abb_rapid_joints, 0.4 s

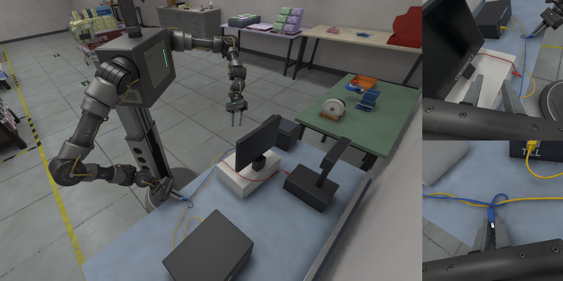R joints -30 52 -41 108 34 -19 -138, 293 -397 16, 76 3 -64, 4 -100 0, 11. L joints 82 22 -108 97 -19 2 -138, 526 -56 257, 7 -79 -61, -85 27 -45, 36. Torso joints 892. Base. Camera 614 -864 871, -20 72 -67, 97 22 -6
T_ROB_R: MoveAbsJ [-30.5,52.3,-41.0,107.7,34.4,-19.4,-138.4], vmax, fine, tool0;
T_ROB_R: g_MoveTo 10.7;
T_ROB_L: MoveAbsJ [81.9,21.8,-108.1,96.6,-18.6,2.1,-138.5], vmax, fine, tool0;
T_ROB_L: g_MoveTo 36.0;
Set_torso [892.3];
Set_base [0.0,0.0,0.0];

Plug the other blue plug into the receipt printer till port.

T_ROB_R: MoveAbsJ [-31.1,59.5,-40.4,113.0,28.4,-20.6,-130.3], vmax, fine, tool0;
T_ROB_R: g_MoveTo 0.0;
T_ROB_L: MoveAbsJ [81.9,21.8,-107.9,98.9,-18.4,1.0,-139.0], vmax, fine, tool0;
Set_base [-0.1,0.0,0.0];
